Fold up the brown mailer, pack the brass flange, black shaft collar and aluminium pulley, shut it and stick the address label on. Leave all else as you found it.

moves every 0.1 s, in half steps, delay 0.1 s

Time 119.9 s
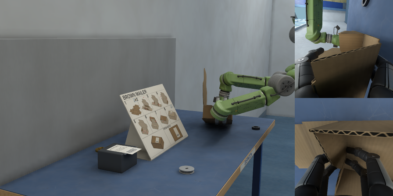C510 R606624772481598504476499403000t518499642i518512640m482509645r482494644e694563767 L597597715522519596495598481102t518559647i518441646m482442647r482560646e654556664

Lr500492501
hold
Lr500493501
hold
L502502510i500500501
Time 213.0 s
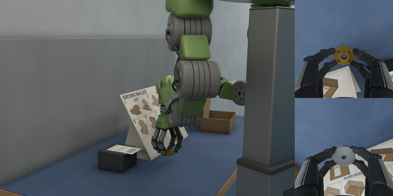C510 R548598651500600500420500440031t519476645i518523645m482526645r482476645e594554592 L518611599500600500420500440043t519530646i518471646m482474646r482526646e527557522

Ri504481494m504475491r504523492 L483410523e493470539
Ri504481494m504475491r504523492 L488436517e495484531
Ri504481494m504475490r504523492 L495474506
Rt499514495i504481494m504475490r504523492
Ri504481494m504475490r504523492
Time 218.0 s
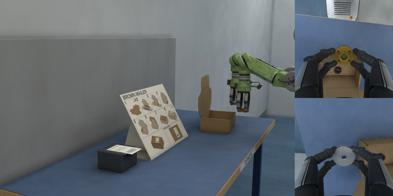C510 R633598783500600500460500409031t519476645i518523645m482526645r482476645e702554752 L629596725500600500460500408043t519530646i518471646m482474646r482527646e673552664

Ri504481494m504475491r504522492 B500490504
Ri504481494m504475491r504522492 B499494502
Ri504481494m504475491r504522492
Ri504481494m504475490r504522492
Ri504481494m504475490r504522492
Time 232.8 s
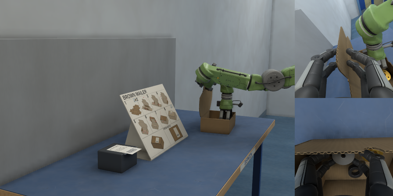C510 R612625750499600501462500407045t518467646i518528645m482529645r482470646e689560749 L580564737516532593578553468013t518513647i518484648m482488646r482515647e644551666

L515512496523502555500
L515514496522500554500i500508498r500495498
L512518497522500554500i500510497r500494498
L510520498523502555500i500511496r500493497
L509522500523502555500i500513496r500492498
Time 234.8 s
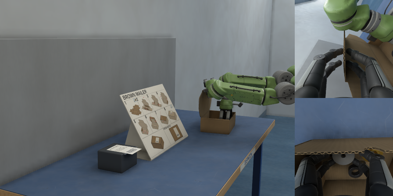C510 R612625750499600500462500407045t518467646i518528645m482529645r482470646e689560749 L585569735502512599530595488003t518513647i518493644m482488646r482512646e660566662

Re506514501 L484490486480500453500i500501500e471468502
L476490465482498461500i500499500r500497499e467472496
Re506514501 L467492441484496468500i500498500e466474487
Re506512501 L460494423482492476500i500497501r500499500e466470482
L458498415480490480500i500496501r500500501
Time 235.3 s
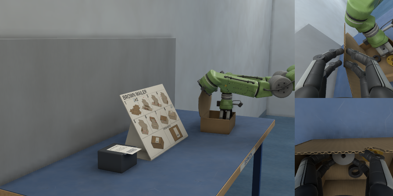C510 R612625750499600500462500407045t518467646i518528645m482529645r482470646e689560749 L578567725507527596563573475005t518513647i518492644m482488646r482509645e651558661

L454504428478490477500i500496502r500503501
L448512450473490472500r500503501
L427532467468490468500i500498501r500503501
L410550476465490466500
L415558483463490466500
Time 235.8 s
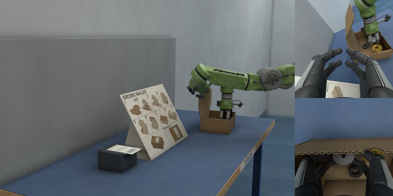C510 R612625750499600501462500407045t518467646i518528645m482529645r482470646e689561749 L562572709509547588582547466009t518513647i518488646m482488646r482512646e636548657

L428562489463492466500
L456564500462494467500
Re506506501 L492564518458494466500e447472535
L509552524464496473500e471490535
L508524517481498489500
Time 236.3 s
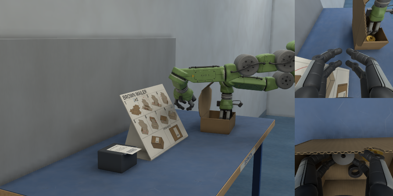C510 R612625750499600501462500407045t518467646i518528645m482529645r482469646e689560749 L551590709525569568592504462009t518513647i518488646m482488646r482512647e612533661

hold
hold
hold
L515502535t500506500i500494500m500494500r500506500
L528502563t500511500i500488500m500488500r500512500
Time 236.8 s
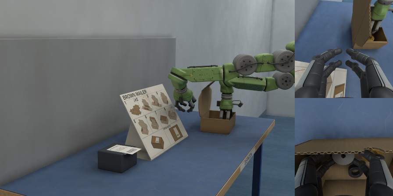C510 R612625750499600501462500407045t518467646i518528645m482529645r482469646e689561749 L551592710526572565593501462009t518513647i518488646m482488646r482512647e610533664

L532502545501500498500t500516500i500483500m500483500r500516500
L531500510503500497500t500514500i500485500m500486500r500514500
L541502483508500497500m500491500
L553506476511500494500t500505500r500505500e549536479
L559510485514502493500t500503500e551540484
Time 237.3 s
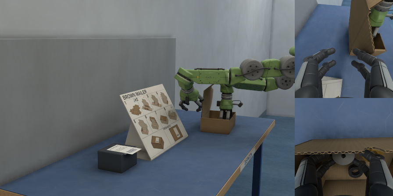C510 R612625750499600501462500407045t518467646i518528645m482529645r482470646e689561749 L561592715527569567593500463044t518530647i518470646m482470646r482530647e619539666

L562512500516502494500t500503500e549536489
L557512519519502493500
L547510537522502490500t500505501
L534506551525500487500t500506501
L519502559527500488500
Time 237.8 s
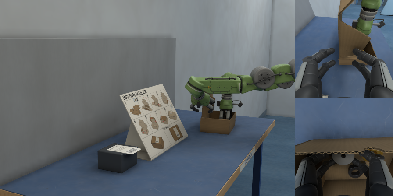C510 R612625750499600501462500407045t518467646i518528645m482529645r482469646e689560749 L576594720531555578593500462045t518530646i518469646m482469646r482531647e631547663

L504498559519500493500t500504501
L494494552508500497500
L494496532
Lt500499500
L501500503
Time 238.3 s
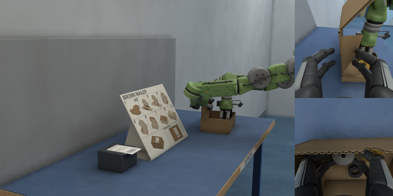C510 R612625750499600501462500407045t518467646i518528645m482529645r482469646e689560749 L576593732534544583592500462050t518535647i518469646m482469646r482531647e629548667

Lt501497500
Lt501500500i500502500m500502500r500497500
L500500504i500508500m500508500r500492500
L500500509t500501500i500512500m500512500r500488500
L501500512i500512500m500512500r500488500
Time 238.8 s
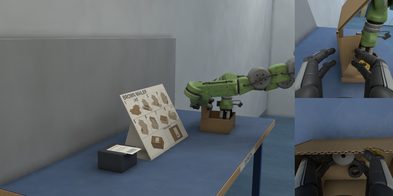C510 R612625750499600501462500407045t518467646i518528645m482529645r482469646e689560749 L576593732534544583593500462046t519534647i518472646m482473646r482527647e629548667

L502502510i500512500m500512500r500488500
L502502510t500499500r500499500
L504500511t500493498i500506497m500506497r500493497
L501500512
L501500512t500491498i500506497m500506497r500490497
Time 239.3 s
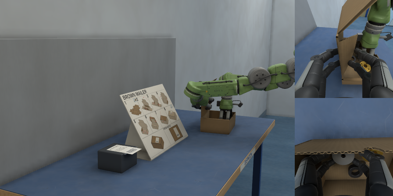C510 R612625750499600501462500407045t518467646i518528645m482529645r482469646e689560749 L577593734534544583593500462030t519531646i518485646m482486645r482518646e629548668

Lt500493499i500506498m500506498r500490497
Lt500494499i500507498m500507498r500490497
L501500503t500495500i500507498m500507498r500490497
Lt500496499i500507497m500507497r500489496
Lt500494499i500510497m500510497r500486495
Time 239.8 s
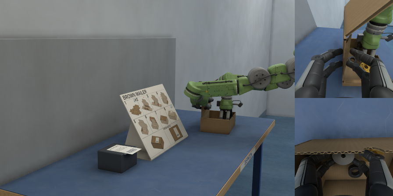C510 R612625750499600501462500407045t518467646i518528645m482529645r482469646e689560749 L577593735534544583593500462014t519521644i518491643m482491643r482513645e629549669

Lt500493498i500510496m500511496r500484494
Lt500494499i500510497m500511496r500484494
Lt500495499i500510496m500512495r500482493
Li500511495m500513494r500481491
Lt500495498i500512494m500515493r500480490
Lt500496498i500510495m500511495r500484493
L501498498t500499499i500503498m500504498r500494498
L501498494t500501500i500499500m500499500r500501500
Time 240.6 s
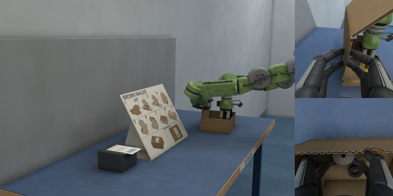C510 R612625750499600501462500407045t518467646i518528645m482529645r482469646e689560749 L577593735534544583593500462005t519516644i518495643m482494643r482511645e629549669

L500500487t500501500i500498500m500499500r500501500
L498500479t500502500i500498500m500498500r500502500
L500500476t500502500i500498500m500498500r500502500
L500500471t500506501i500493501m500493500r500507500
L497500463t500514501i500480501m500482500r500516500
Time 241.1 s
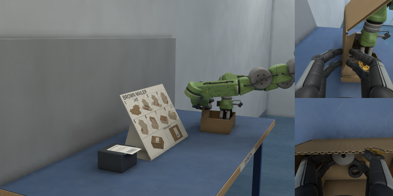C510 R612625750499600500462500407045t518467646i518528645m482530645r482470646e689560749 L577593731534544583593501462015t519520644i518489644m482487645r482514646e630549667

L494502455t500523501i500471500m500473500r500520500
L486500450493500501500t500523501i500471501m500473501r500520501
L480496443484502506500t500511501i500485501m500485501
L482492437474504514500t500500501i500496501m500496501
L490490434467510524500t500494501r500503500
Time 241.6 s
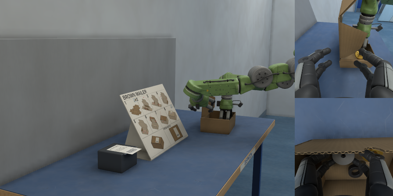C510 R612625750499600501462500407045t518467646i518528645m482529645r482469646e689560749 L573593716532552579592501462070t519545646i518459646m482459646r482537647e628546662

L505490436468524541500t500495500
R510518498 L517494444471540550500
R510476498 L524500458473552549500
R510428498 L527504475475558546500
R503398499t500498500i500504500m500501500r500498500 L538504489475560539500
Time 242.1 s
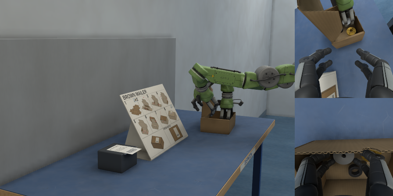C510 R612621750500600500462500407047t518468647i518531647m482534647r482468646e690559749 L576593701525581552571521433062t519539646i518461646m482461646r482539647e636546662

R507406503500502500500t500493500i500508500m500504500r500493500e496480500 L552502497476562533500e540502523
R509434513497506497500m500504500e493498501 L549500503480550524500e537494519
R507472514 L527500503489526510500
hold
hold
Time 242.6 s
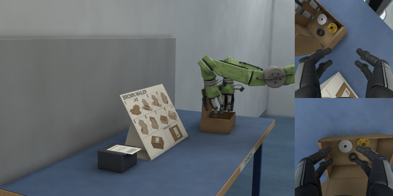C510 R614604751501600499460499408061t518461647i518539647m482538647r482461646e689555750 L585593699522593529534521408062t519539646i518461646m482461646r482539647e646547666

hold
hold
hold
R503504493501498503500 L500496500503492497500
R504506491501496503500 L497494501503490497500
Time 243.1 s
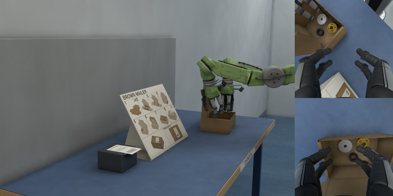C510 R613604751501600499460499408062t518461647i518539647m482538647r482461646e689555750 L584594699522593529535521408062t519539646i518461646m482461646r482539647e645547666

R511484514497504497500e501506498 L521498503495516506500e515492505
R520458547493516492500e494504508 L550502510484546517500e544492515
R532452578489530491500e493502516 L561504526477558522500e552496521
R540460600485542489500e495502522 L560504547476560524500e547508528
R537470607479550493500 L560506576477558522500
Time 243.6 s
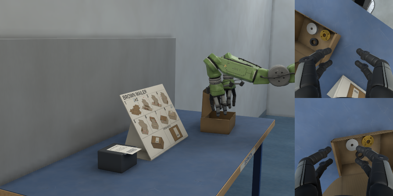C510 R618597762505600493447496415062t518461647i518539647m482538647r482461646e689556753 L593594702517598513504512401062t519539646i518461646m482461646r482539647e653545668

R532480604475554497500 L559512597480552520500
R521486598472558498500 L550522606493540516500
R510488590470562497500 L539534601502528514500
R488488576471560496500 L526550578505516509500
R466490566471558496500 L514568550504510506500
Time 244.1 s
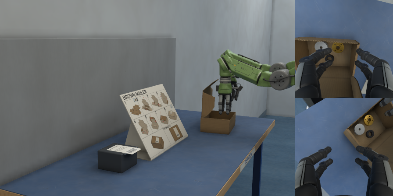C510 R623592788497594466411482459062t518461647i518539647m482538647r482461646e690550767 L606600728502600498465499406062t519539646i518461646m482461646r482539647e661552678

R439494567473556497500 L506584525
R420496569475554497500 L501592507504500502500
R418498559472552494500 L498580499
R425500545469548490500 L499558497
R429502520472540489500 L500536496
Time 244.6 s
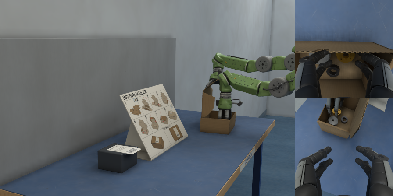C510 R604591805481582446402485513062t518461647i518539647m482539647r482461646e677541787 L606622734500600499462499408062t519539646i518461646m482461646r482539647e662561680

R435502499476530489500e444436541 L502522495
R435502488479526488500 L503522493
R450502490486520492500e466466517 L503524493e498516499
Re483488508 Li500500501
R491504496500502500500 L502524495m500499501
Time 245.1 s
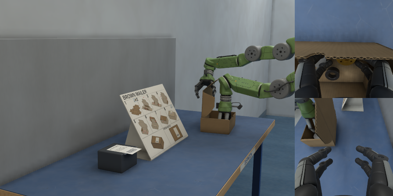C510 R590592805474572435407500538062t518461647i518539647m482539647r482461646e663526798 L606625734499600501462500408062t519539646i518461646m482462646r482540646e662562679

Li500500502r500499501
Rt500501500i500499500m500499500 L503524493m500498501
R491498476t500505500i500495500m500495500r500505500e505524480 Lr500498501
R480500443e508550458
R491502437t500505500i500495500m500495500e516556455 Lt499500501i500499502m500497501
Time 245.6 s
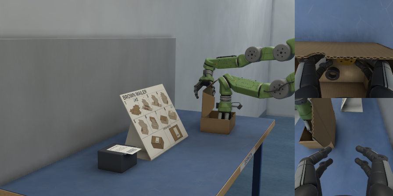C510 R588591802473572436408500538058t518463647i518537647m482537647r482462646e663528797 L606625734499600501462500408062t519539646i518461646m482462646r482540646e662563679

R511500457497500501500t500504500i500495500m500496500r500505500
R533502476492500503500t500504499i500495499m500494499r500505500 Lr500498501
R550506481489498504500t500512497i500483496m500482496r500517497 Lr500498501
R553508476487498505500t500519495i500473492m500472491r500527492
R547512464485500504500t500497501i500502501m500503501r500498501 Lm500497501r500498501
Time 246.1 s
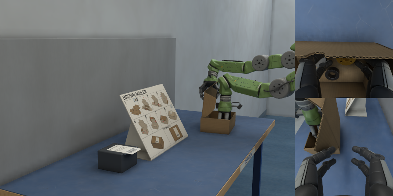C510 R595592792472568433408499538034t518475645i518525645m482524645r482474645e671540788 L606624734499600501462500408062t518539647i518461646m482462647r482539646e661562679

R533514451482500505500t500488503 Lt500501500
R516512441479498508500t500482505
R497508439474498510500t501485503
R478502442471500511500t501488502m500503500
R466498449478500510500 Lm500496500
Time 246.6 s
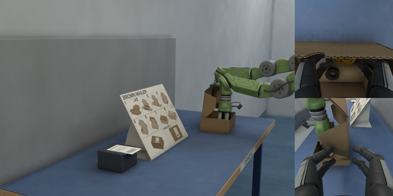C510 R600594778467552421408500538048t518466647i518530647m482530647r482469647e680547782 L606624734499600501462500408062t518539647i518461647m482462647r482540647e661562679

R457496459487500505500 Lr500497501
R465498475t500500499
R483500490t500502500 Lm500496500
R495500496t500504500 Lt500501499
Rt500505500
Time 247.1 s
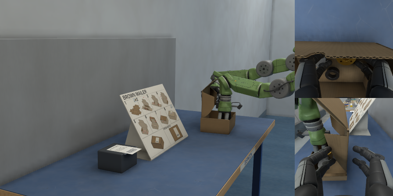C510 R593593771466543417407500538052t519462647i518530647m482531647r482469647e675547781 L606624734499600501462500408062t518539647i518461646m482460647r482539647e661562679

Rt500505500 Li500499502
Rt500501499i500498500m500498500r500503500 Lm500499500r500497501
R497502497i500492500m500492500r500508500 Lt500499501m500500501
R494502493i500488500m500488500r500513500
R493500492i500488500m500488500r500513500 Lm500501500
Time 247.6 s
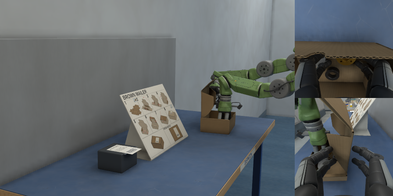C510 R593593770466543417407500538045t519465646i518527647m482527647r482473647e676548781 L606624734499600501462500408062t518539646i518461647m482459647r482539647e661562679

R493500492i500488500m500488500r500513500 Li500498501m500501500
R493500492t500503500i500496499m500496499r500505498 Lm500502500
R493502492t500506499i500494497m500495497r500507496 Lr500496501
R493502492t500507499i500495497m500495497r500507496 Lm500503500
R493500492t500509499i500491497m500491497r500512496
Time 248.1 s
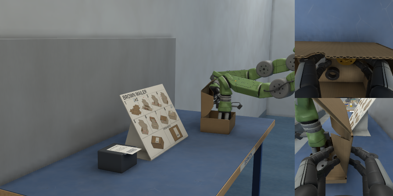C510 R591593769466543417407500538031t519469646i518516645m482516645r482482646e675548780 L606624734499600501462500408062t518539647i518461647m482459647r482540647e661562679

R494500493t500507499i500491497m500491497r500512496
Rt500507499i500490497m500491497r500513496 Lm500504500
Rt500505499i500491497m500491497r500513496 Lt500500499
Rt500507499i500490497m500489497r500515495 Lm500505499
Rt500507498i500490496m500488496r500515494
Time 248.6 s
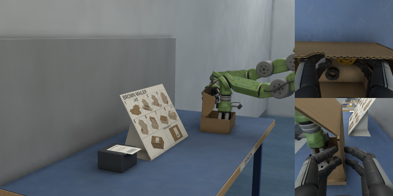C510 R590593768466543417408500538012t519479645i518507643m482508643r482489645e675548779 L606624734499600501462500408062t518539647i518461646m482459647r482539647e662562679

Rt500506498i500490496m500488496r500516493
Rt500505498i500489495m500487494r500518492 Lt500500501m500500501
Ri500488495m500486494r500520491 Lm500498501
Rt500506498i500488494m500485493r500521490
Ri500487493m500484492r500522489 Lm500498500
Rt500507497i500486492m500483491r500523488 Li500499502
Rt500508497i500485492m500482491r500524488 Lm500497500
Rt500509497i500484491m500481490r500525487
R496500498t500510496i500482490m500480489r500527486 Lt500500499
Ri500481489m500479488r500528485 Lm500499500
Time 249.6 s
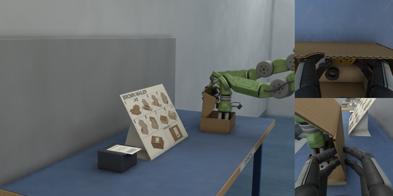C510 R590593768466544417408500538004t519484644i518504643m482506643r482489645e675548780 L606624734499600500462500408062t518539647i518461646m482461646r482539647e661562679

Rt500511495i500480488m500478487r500529484 Lm500501500
Rt500512495i500479488m500477487r500530483 Lm500501500
Ri500478487m500476486r500531482
Rt500507497i500487493m500486493r500518491
R500500500t500501500i500499500m500499500r500502500
R505500504t500499500i500501500m500501500r500499500
R508500510t500498500i500502500m500501500r500499500 Lr500497500
R513500515i500501499m500501499r500498499 Lt500500501
R516502518t500498499i500501499m500501499r500498499
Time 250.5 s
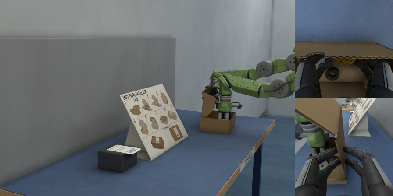C510 R591593769466543417408500538008t519482644i518507644m482509644r482487646e675548780 L606624734499600501462500408063t518539646i518460647m482461647r482539647e661562679

R519502522t500491501i500513501m500513500r500488500
R523502526t500483502i500524502m500522501r500483501 Li500500502r500497501
R526500534503500499500t500481502i500527501m500524501
R522498543505500498500t500488501i500517501m500514501
R515500540505498498500t500498501i500505501m500504501
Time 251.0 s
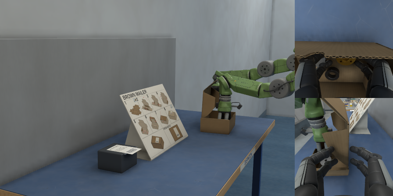C510 R597593776465544417408500538046t519466646i518527646m482528645r482473646e678548782 L606624734500600501462501408063t518539647i518461647m482461646r482539646e661562680

R507500519503498497500t500505501i500498501m500498501
Rt500506501
R498500499t500506499
Rt500503499i500499500 Lt500499499
hold
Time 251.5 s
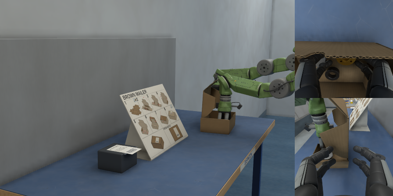C510 R599593781467547418407500538049t519467647i518532647m482532647r482470646e678546785 L606624734500600501462501408063t518539647i518461647m482461646r482539646e661562680

R513504515501498498500 L504504495t500505499i500494501m500495500r500502501
R543510546502496495500 L505458498t500511500i500486501m500489500r500509501
R566514554502494495500 L506414505t500516500i500478499m500484500r500519500
R573516522502490496500 L507396508t500518501i500481499m500482500r500521500
R579522485500490500500 L509406504500496500500t500516500i500486499m500484500r500518499
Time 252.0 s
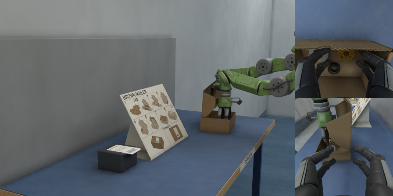C510 R606595789470549418407502535047t519469646i518532647m482531647r482470646e680545789 L606616734500600500462500408083t518549646i518449648m482452647r482546648e662559680

R586526466497492503500 L510420502502488501500t500510500
R590530457494492504500e554532463 L513432501503476503500e500478504
R593532455492490503500 L515442500504458506500
R591534454491492505500 L520450500507442510500
R584534455493492506500 L522452499508432510500
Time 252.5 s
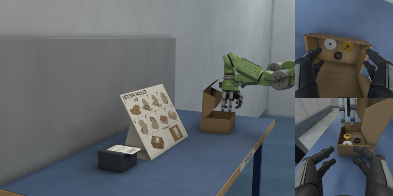C510 R630602782475546415404501528047t519468646i518532647m482531647r482470646e694551780 L610595736496600502480501402112t518564647i518436647m482437647r482564647e663552680

R571534445493492506500 L523450502513428510500
R555536422493492506500 L518444504515430511500e520488489
R537534409493494506500 L518440499518432513500e518498489
R513524414496496505500e519520469 L521436492523430513500e522506486
R495514425 L528436491525430513500e523508484
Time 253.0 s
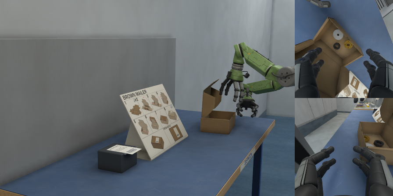C510 R647612764478539411403497523047t519468646i518532647m482531647r482470646e707557766 L615580737481598508543515411113t518564646i518436647m482437647r482564647e670548675

R484506438e512506479 L535440501527434512500e524508487
R479502451e503498488 L528446515525442512500e514502498
R472500461 L507448534522454510500e501486518
R476502471 L478452547517468510500e485478537
R488500488 L451456555514480508500e470478552
